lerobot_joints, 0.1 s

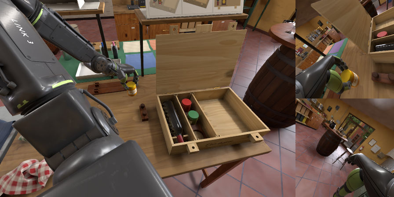R joints -29 63 57 124 76 -62 5, 403 -442 228, 41 4 -91, 90 11 41, 96, tips 15 -12 123, 21 106 124, 4 106 125, -13 107 122, -28 104 102. L joints 15 139 -67 128 119 12 2, 287 524 136, 16 4 -99, -95 -25 -17, 39, tips 15 -20 124, 24 -72 125, 6 -75 125, -10 -43 56, -22 -41 50. Torso joints 366. Base. Head 55 45. Camera 66 66 537, 41 58 -71, 82 -58 0
{"right_j1.pos": -29.0, "right_j2.pos": 62.6, "right_j3.pos": 57.2, "right_j4.pos": 124.0, "right_j5.pos": 76.4, "right_j6.pos": -62.1, "right_j7.pos": 4.8, "right_grip.pos": 100, "right_thumb_x.pos": 15.0, "right_thumb_y.pos": -12.1, "right_thumb_z.pos": 123.1, "right_index_x.pos": 21.1, "right_index_y.pos": 105.7, "right_index_z.pos": 124.2, "right_middle_x.pos": 4.0, "right_middle_y.pos": 106.3, "right_middle_z.pos": 125.3, "right_ring_x.pos": -12.5, "right_ring_y.pos": 106.7, "right_ring_z.pos": 121.6, "right_little_x.pos": -28.1, "right_little_y.pos": 104.4, "right_little_z.pos": 102.2, "left_j1.pos": 14.8, "left_j2.pos": 139.2, "left_j3.pos": -66.5, "left_j4.pos": 127.5, "left_j5.pos": 118.6, "left_j6.pos": 12.1, "left_j7.pos": 1.6, "left_grip.pos": 40, "left_thumb_x.pos": 14.9, "left_thumb_y.pos": -20.1, "left_thumb_z.pos": 124.1, "left_index_x.pos": 24.3, "left_index_y.pos": -71.9, "left_index_z.pos": 125.4, "left_middle_x.pos": 6.2, "left_middle_y.pos": -75.4, "left_middle_z.pos": 125.1, "left_ring_x.pos": -9.9, "left_ring_y.pos": -43.2, "left_ring_z.pos": 55.8, "left_little_x.pos": -21.7, "left_little_y.pos": -41.5, "left_little_z.pos": 50.4, "t1.pos": 366.2, "forward.pos": 0.0, "left.pos": 0.0, "turn_left.pos": 0.0, "pan.pos": 54.9, "tilt.pos": 45.0}

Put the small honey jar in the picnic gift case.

{"right_j1.pos": -29.0, "right_j2.pos": 62.6, "right_j3.pos": 57.2, "right_j4.pos": 124.0, "right_j5.pos": 76.4, "right_j6.pos": -62.1, "right_j7.pos": 4.9, "right_grip.pos": 100, "right_thumb_x.pos": 14.9, "right_thumb_y.pos": -12.0, "right_thumb_z.pos": 123.1, "right_index_x.pos": 21.1, "right_index_y.pos": 105.6, "right_index_z.pos": 124.3, "right_middle_x.pos": 3.9, "right_middle_y.pos": 106.3, "right_middle_z.pos": 125.3, "right_ring_x.pos": -12.6, "right_ring_y.pos": 106.7, "right_ring_z.pos": 121.6, "right_little_x.pos": -28.1, "right_little_y.pos": 104.3, "right_little_z.pos": 102.2, "left_j1.pos": 32.6, "left_j2.pos": 136.3, "left_j3.pos": -69.2, "left_j4.pos": 127.2, "left_j5.pos": 107.7, "left_j6.pos": -3.3, "left_j7.pos": 2.7, "left_grip.pos": 25, "left_thumb_x.pos": 16.4, "left_thumb_y.pos": -42.9, "left_thumb_z.pos": 118.1, "left_index_x.pos": 22.7, "left_index_y.pos": -60.5, "left_index_z.pos": 122.7, "left_middle_x.pos": 5.9, "left_middle_y.pos": -65.7, "left_middle_z.pos": 122.3, "left_ring_x.pos": -10.0, "left_ring_y.pos": -43.4, "left_ring_z.pos": 55.7, "left_little_x.pos": -20.9, "left_little_y.pos": -41.5, "left_little_z.pos": 51.1, "t1.pos": 366.2, "forward.pos": 0.0, "left.pos": 0.0, "turn_left.pos": 0.0, "pan.pos": 54.9, "tilt.pos": 45.1}
